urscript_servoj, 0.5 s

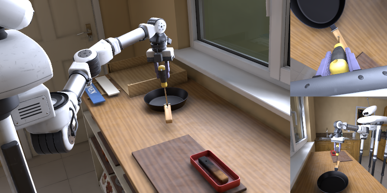R joints -54 105 93 49 75 97 -37, 829 319 226, 2 -1 -100, 66 -75 2, 33. Torso joints 670. Base. Camera 74 -891 760, 43 81 -40, 85 -52 -12
servoj([-0.9441, 1.8373, 1.6254, 0.8604, 1.3162, 1.6865, -0.6477])
rq_move(179)
set_torso([0.670])
set_base([0.000, 0.000, 0.0000])

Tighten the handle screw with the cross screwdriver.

servoj([-0.9352, 1.8649, 1.6923, 0.8559, 1.2535, 1.6606, -1.8329])
rq_move(200)
set_base([0.000, 0.000, 0.0001])
